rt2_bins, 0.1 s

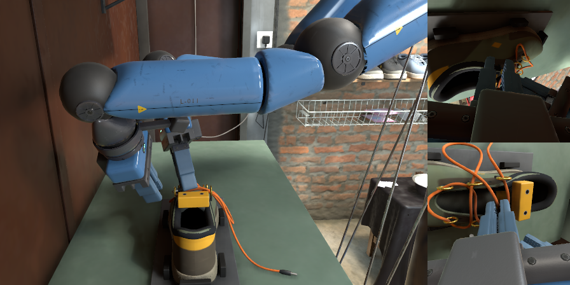R 585 109 139, -19 46 -87, -12 87 48, 6. L 649 148 150, -28 -43 -86, -6 -88 47, 13. Base. Camera 622 698 431, -13 -93 -34, -99 14 0

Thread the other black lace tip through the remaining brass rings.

0 129 129 127 122 123 117 255 128 124 126 128 128 128 221 128 128 128
